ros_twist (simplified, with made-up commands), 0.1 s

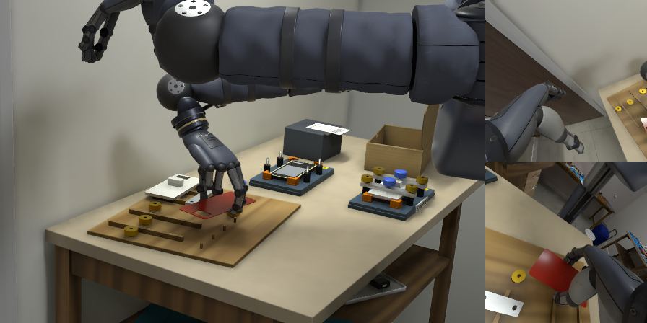R 519 -211 66, -2 0 -100, -92 39 2, 65, tips 15 8 124, 23 88 125, 6 88 126, -10 41 61, -21 40 55. L 611 -3 357, 0 0 -100, -100 0 0, 96, tips 15 12 123, 21 -106 124, 4 -106 125, -13 -107 122, -28 -104 102. Base. Camera 72 1142 578, 28 -92 -29, -95 -30 6

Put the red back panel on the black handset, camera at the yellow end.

right_twist: {linear: {x: -0.015, y: -0.093, z: 0.030}, angular: {x: -0.01, y: 0.08, z: -0.71}}
right_gripper: {position: 0.050}
right_thumb: {thumb_x: 0.000, thumb_y: 0.000, thumb_z: 0.000}
right_index: {index_x: 0.000, index_y: 0.000, index_z: 0.000}
right_middle: {middle_x: 0.000, middle_y: 0.000, middle_z: 0.000}
right_ring: {ring_x: 0.000, ring_y: 0.000, ring_z: 0.000}
right_little: {little_x: 0.000, little_y: 0.000, little_z: 0.000}
left_twist: {linear: {x: 0.000, y: 0.000, z: 0.000}, angular: {x: 0.00, y: 0.00, z: 0.00}}
left_gripper: {position: 0.096}
left_thumb: {thumb_x: 0.000, thumb_y: 0.000, thumb_z: 0.000}
left_index: {index_x: 0.000, index_y: 0.000, index_z: 0.000}
left_middle: {middle_x: 0.000, middle_y: 0.000, middle_z: 0.000}
left_ring: {ring_x: 0.000, ring_y: 0.000, ring_z: 0.000}
left_little: {little_x: 0.000, little_y: 0.000, little_z: 0.000}
cmd_vel: {linear: {x: 0.000, y: 0.000}, angular: {z: 0.00}}
